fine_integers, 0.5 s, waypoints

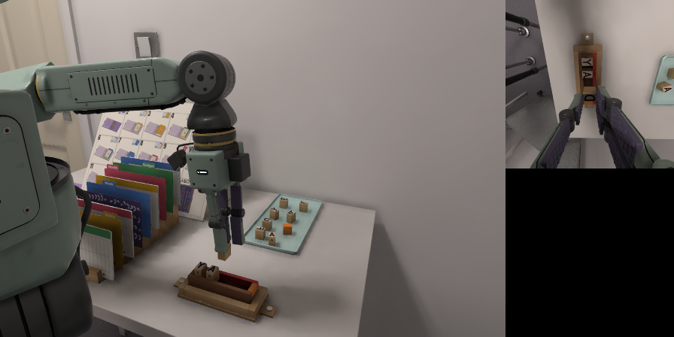R 506 -52 115, -3 -10 -99, 100 1 -3, 20. Base. Camera 116 -279 387, 86 40 -33, 42 -91 0
50567,-5226,11477,21700,21921,-1401,1954,0,0,0

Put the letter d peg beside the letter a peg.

50219,-5187,8570,21517,22194,-1514,1683,-6,-2,0
